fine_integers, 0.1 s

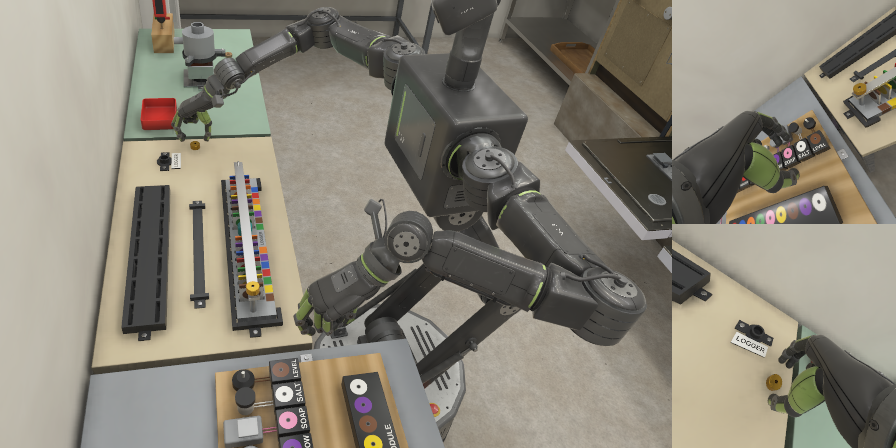R 535 -462 42, 0 0 -100, 97 -25 0, 50, tips 15 14 124, 24 79 125, 6 80 126, -10 40 66, -21 39 59. L 383 365 204, 0 0 -100, -100 0 0, 45, tips 15 -17 124, 23 -76 125, 6 -77 125, -10 -40 66, -21 -39 60. Base. Camera 594 897 947, -27 -69 -67, -96 28 9
53498,-46210,4219,24868,19179,30,5005,1470,1439,12448,2375,7926,12541,634,7962,12559,-991,4038,6566,-2115,3925,5943,38305,36515,20393,-22161,22197,-2,4478,1463,-1677,12414,2329,-7643,12511,594,-7666,12490,-969,-3987,6586,-2142,-3898,5963,0,0,0

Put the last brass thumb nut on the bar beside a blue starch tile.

53426,-46355,3962,24873,19180,36,4751,1470,1696,12448,2376,7671,12542,633,7715,12557,-996,4027,6561,-2083,3931,5952,38690,35677,20148,-22094,22227,-49,4258,1465,-1932,12414,2328,-7446,12509,593,-7469,12488,-974,-3986,6574,-2106,-3918,5897,1,2,0
